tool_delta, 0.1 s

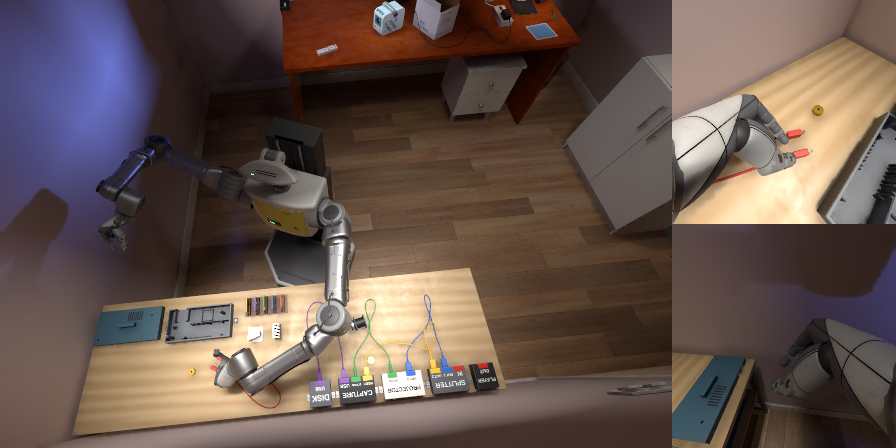R -890 1092 461, -4 82 -57, -100 0 8, 12, tips 15 31 134, 16 71 136, 7 47 80, -11 44 71. L -483 1286 53, -43 77 46, 36 -32 87, 7, tips 16 -34 134, 16 -68 135, 7 -47 80, -11 -44 71. Base. Camera 1335, -3 89 45, 100 3 0

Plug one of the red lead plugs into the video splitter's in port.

R500500500500500500499t500500500i500500500m500500500r500500499 L511494514501500501501t500500500i500500500m500501500r500501501 B500500500
